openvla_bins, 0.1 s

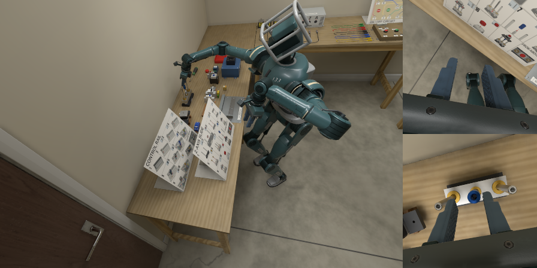R -133 -389 1533, -18 56 81, 24 -78 58, 36. L 225 -60 986, -15 66 73, -17 -75 64, 35. Base. Camera 1912, -16 -63 -76

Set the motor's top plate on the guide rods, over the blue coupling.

132 140 119 125 132 121 175 128 128 128 128 128 128 81 128 128 128
